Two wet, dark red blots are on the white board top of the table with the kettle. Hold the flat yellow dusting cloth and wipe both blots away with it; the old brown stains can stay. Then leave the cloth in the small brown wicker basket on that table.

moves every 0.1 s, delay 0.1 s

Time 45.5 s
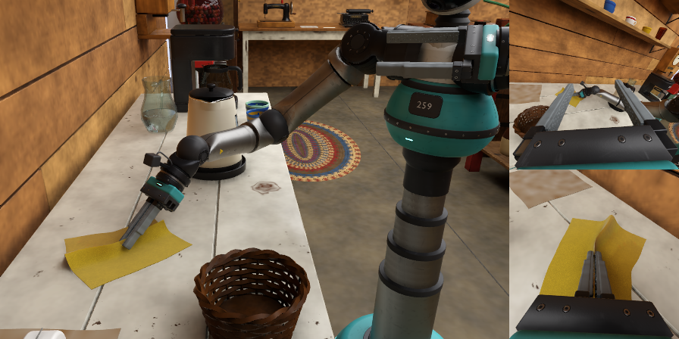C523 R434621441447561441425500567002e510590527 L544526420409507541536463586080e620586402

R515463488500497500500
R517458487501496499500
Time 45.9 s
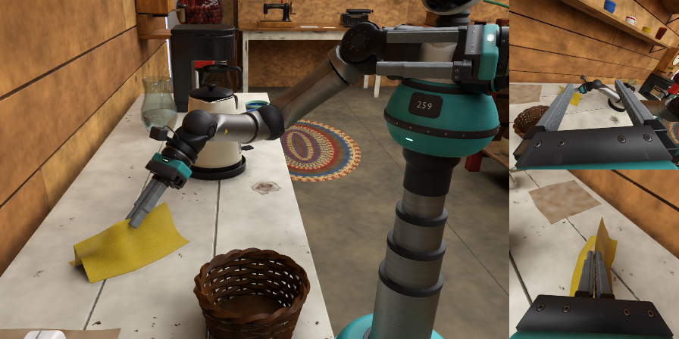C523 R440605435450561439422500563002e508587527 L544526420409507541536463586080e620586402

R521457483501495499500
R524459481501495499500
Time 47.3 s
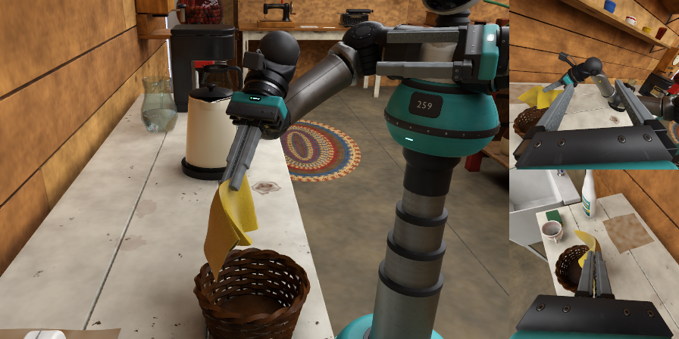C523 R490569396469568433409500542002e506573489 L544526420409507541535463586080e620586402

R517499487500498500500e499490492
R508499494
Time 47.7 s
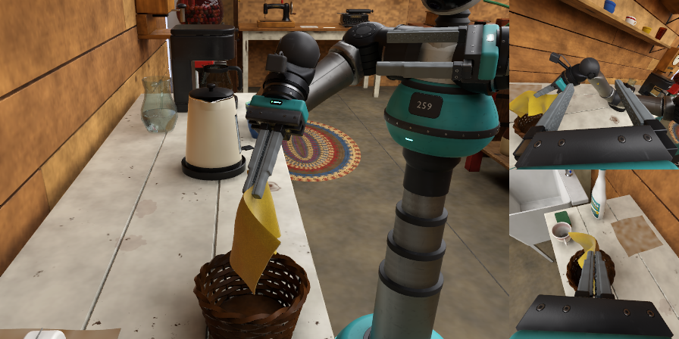C523 R497569391471568433408500540002e507570484 L544526420409507541536463586080e620586402

hold
hold
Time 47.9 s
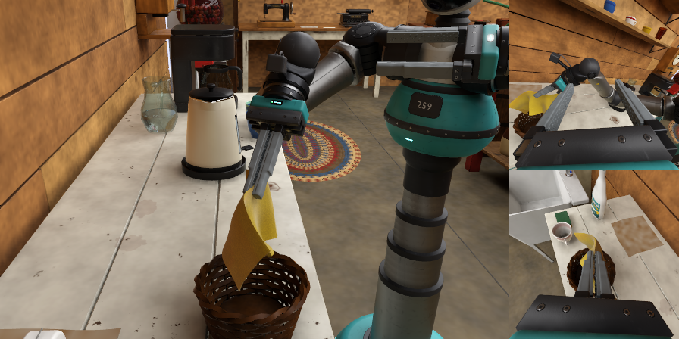C523 R497569391471568433408500540002e507570484 L544526420409507541536463586080e620586402

hold
hold
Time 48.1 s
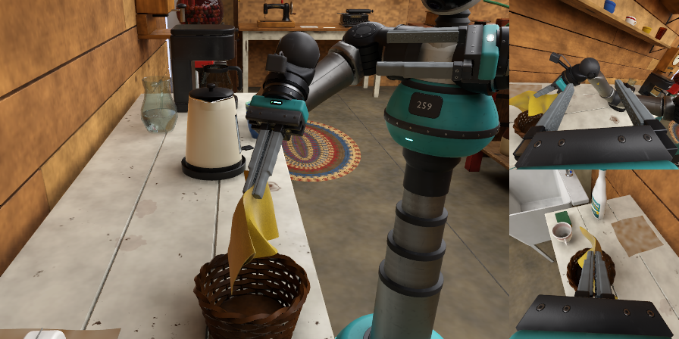C523 R497569391471568433408500539002e507570484 L544526420409507541536463586080e620586402

hold
hold
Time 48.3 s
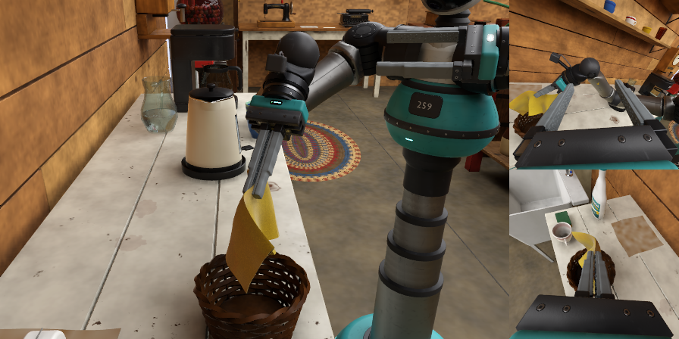C523 R497569391471568433408500539002e507570484 L544526420409507541536463586080e620586402

hold
hold
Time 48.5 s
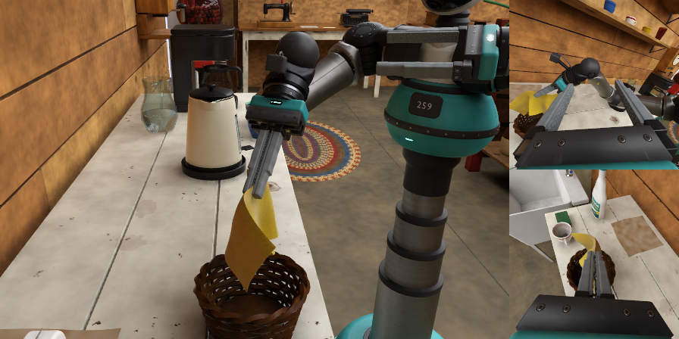C523 R497569391471568433408500539002e507570484 L544526420409507541536463586080e620586402

hold
hold
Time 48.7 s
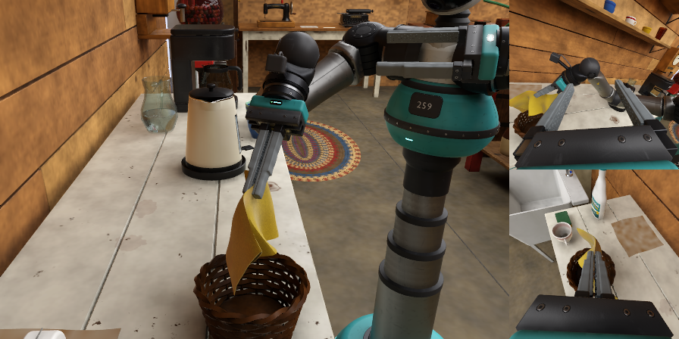C523 R497569391471568433408500539002e507570484 L544526420409507541536463586080e620586402

hold
hold
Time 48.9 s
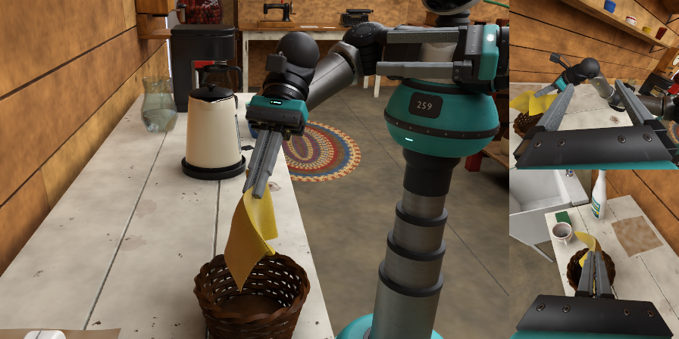C523 R497569391471568433408500539002e507570484 L544526420409507541536463586080e620586402

R500510500501500500500
R500522500502500499500
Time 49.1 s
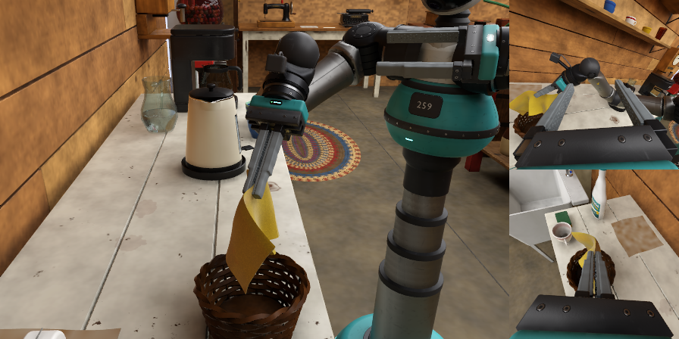C523 R497569391471568433408500539002e507570484 L544526420409507541536463586080e620586402

R500534501503500499500
R500543501504500499500
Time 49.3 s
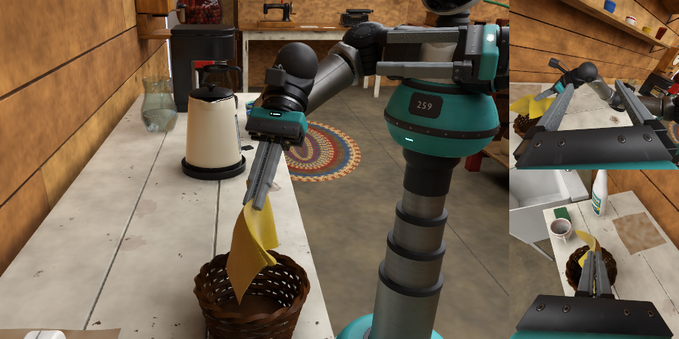C523 R497575391472570434408500540002e507572485 L544526420409507541536463586080e620586402

R500547500504500498500
R501547500503500498500
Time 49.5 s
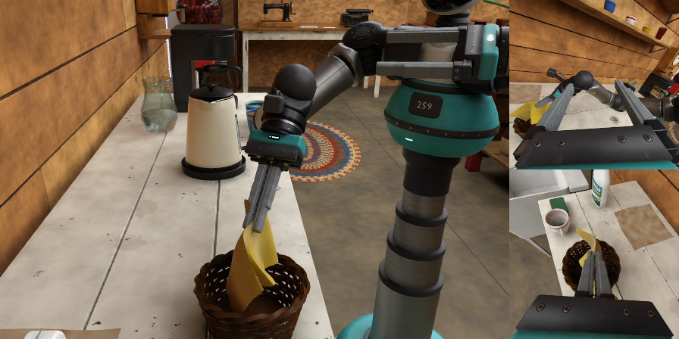C523 R497585391472572436408500540002e508575487 L544526420409507541536463586080e620586402

R501542501502500499500
R500535501
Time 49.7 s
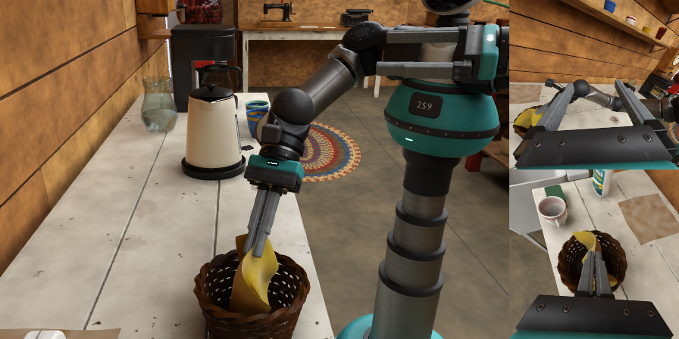C523 R497595391473574438408500540002e510579489 L544526420409507541536463586080e620586402

R500533500501500500500
R500531500
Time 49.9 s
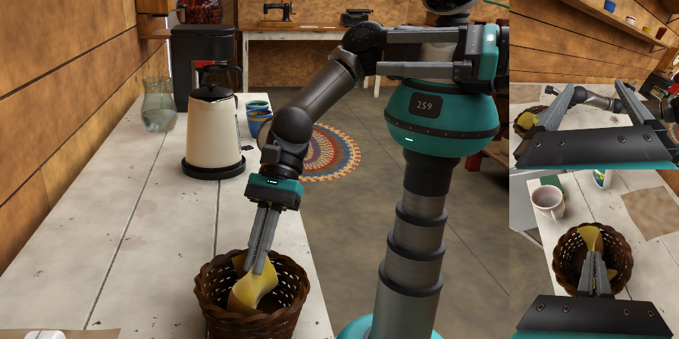C523 R497603391473574438408500540002e511582491 L544526420409507541536463586080e620586402

R500527501
R500521501
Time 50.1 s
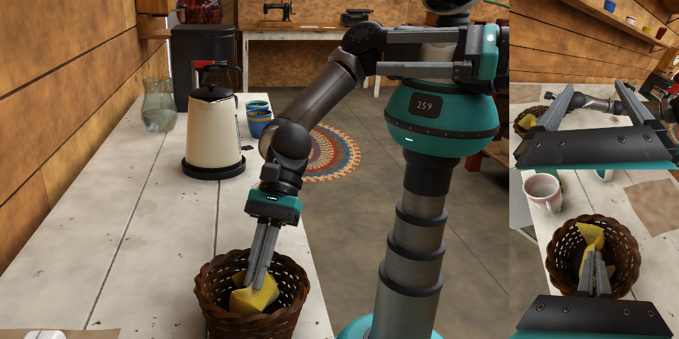C523 R497609391473574439408500540002e512585492 L544526420409507541536463586080e620586402

R500511500
hold
